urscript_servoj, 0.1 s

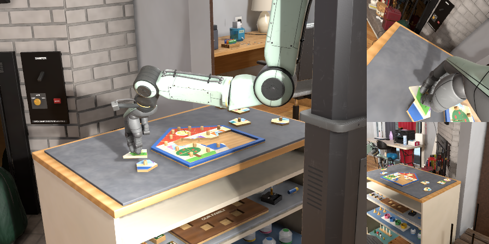R joints -42 1 95 -30 -74 55, 495 255 76, -1 0 -100, 98 -20 -1, 2, tips 20 45 149, 31 64 150, 9 68 150, -13 49 76. Torso joints 838. Base. Camera -801 851 615, 82 -48 -31, -52 -85 -5
servoj([-0.7263, 0.0253, 1.6538, -0.5157, -1.2978, 0.9671])
rq_move(251)
set_thumb([0.020, 0.045, 0.149])
set_index([0.031, 0.064, 0.150])
set_middle([0.009, 0.068, 0.150])
set_ring([-0.013, 0.049, 0.076])
set_torso([0.838])
set_base([0.000, 0.000, 0.0000])

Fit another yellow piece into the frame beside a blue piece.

servoj([-0.6493, -0.0458, 1.7265, -0.4208, -1.1858, 0.7512])
rq_move(255)
set_thumb([0.020, 0.048, 0.148])
set_index([0.030, 0.063, 0.149])
set_middle([0.008, 0.067, 0.149])
set_base([0.000, 0.000, 0.0005])
